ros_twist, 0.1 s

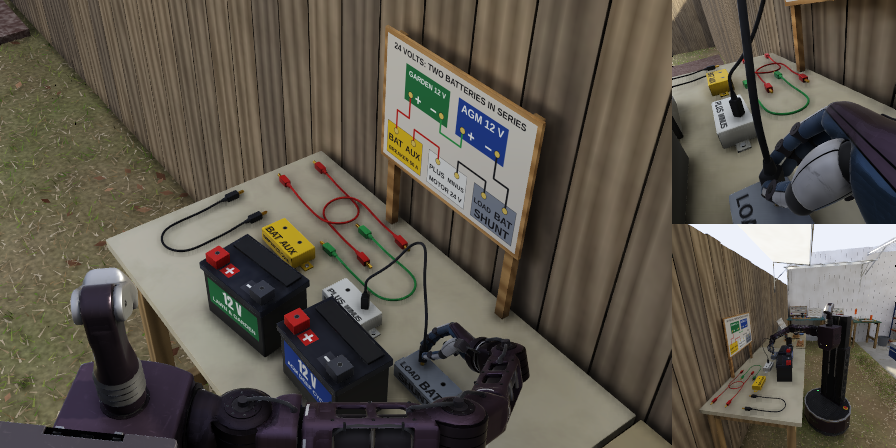R 439 -432 879, 5 75 -65, 100 -3 5, 12, tips 13 26 104, 19 51 105, 5 50 105, -9 36 47, -18 35 43. Base. Camera -643 -388 2115, 75 9 -65, 12 -99 0

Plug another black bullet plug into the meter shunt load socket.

twist: {linear: {x: -0.005, y: -0.001, z: -0.008}, angular: {x: 0.00, y: 0.00, z: 0.00}}
gripper: {position: 0.000}
thumb: {thumb_x: 0.010, thumb_y: 0.055, thumb_z: -0.035}
index: {index_x: -0.004, index_y: -0.026, index_z: -0.016}
middle: {middle_x: -0.003, middle_y: -0.025, middle_z: -0.020}
ring: {ring_x: 0.000, ring_y: 0.000, ring_z: 0.000}
little: {little_x: 0.000, little_y: 0.000, little_z: 0.000}
cmd_vel: {linear: {x: 0.000, y: 0.000}, angular: {z: 0.00}}
